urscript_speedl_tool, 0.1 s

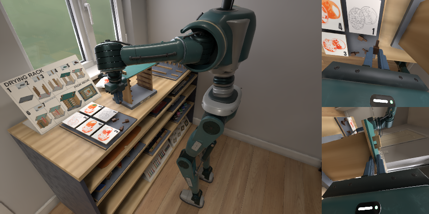R -109 441 1084, -62 0 -79, 0 -100 0, 8. L -235 540 786, -1 100 1, 58 0 82, 15. Base. Camera 654, -1 60 80, 100 2 0

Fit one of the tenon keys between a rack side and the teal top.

speedl(in_tool([0.000, 0.000, 0.000, 0.00, 0.00, 0.00]), a=5) # right
rq_move(255) # right
speedl(in_tool([0.092, -0.004, -0.212, -0.02, 0.00, 1.65]), a=5) # left
rq_move(254) # left
set_base([0.000, 0.000, 0.00])
